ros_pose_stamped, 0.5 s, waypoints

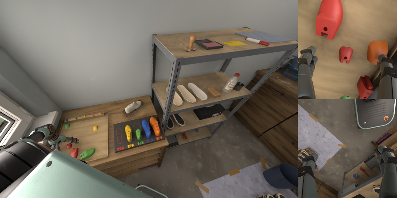R 181 -279 937, 1 -10 -99, 15 98 -10, 126, tips 0 -75 146, 12 74 147, -12 74 147. L 189 719 861, -1 1 -100, -77 63 1, 126, tips 0 77 145, 12 -74 147, -12 -74 146. Base. Camera 126 30 1680, 65 24 -72, 35 -94 0
right_pose: {position: {x: 0.1812, y: -0.2794, z: 0.9373}, orientation: {x: 0.074, y: 0.996, z: -0.050, w: 0.009}}
right_gripper: {position: 0.1261}
right_thumb: {thumb_x: 0.0000, thumb_y: -0.0749, thumb_z: 0.1456}
right_index: {index_x: 0.0115, index_y: 0.0737, index_z: 0.1467}
right_middle: {middle_x: -0.0115, middle_y: 0.0737, middle_z: 0.1467}
left_pose: {position: {x: 0.1891, y: 0.7189, z: 0.8606}, orientation: {x: 0.428, y: -0.904, z: -0.006, w: 0.003}}
left_gripper: {position: 0.1261}
left_thumb: {thumb_x: 0.0000, thumb_y: 0.0770, thumb_z: 0.1448}
left_index: {index_x: 0.0115, index_y: -0.0742, index_z: 0.1465}
left_middle: {middle_x: -0.0115, middle_y: -0.0741, middle_z: 0.1464}
base: {forward: 0.0000, left: 0.0000, turn_left: 0.000}

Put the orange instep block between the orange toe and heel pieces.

right_pose: {position: {x: 0.1812, y: -0.2793, z: 0.9375}, orientation: {x: 0.074, y: 0.996, z: -0.049, w: 0.008}}
right_index: {index_x: 0.0115, index_y: 0.0736, index_z: 0.1468}
right_middle: {middle_x: -0.0115, middle_y: 0.0736, middle_z: 0.1468}
left_pose: {position: {x: 0.1830, y: 0.6878, z: 0.8594}, orientation: {x: 0.429, y: -0.903, z: -0.001, w: 0.001}}
left_thumb: {thumb_x: 0.0000, thumb_y: 0.0730, thumb_z: 0.1457}
left_index: {index_x: 0.0115, index_y: -0.0743, index_z: 0.1467}
left_middle: {middle_x: -0.0115, middle_y: -0.0734, middle_z: 0.1466}
base: {forward: -0.0001, left: 0.0000, turn_left: 0.000}
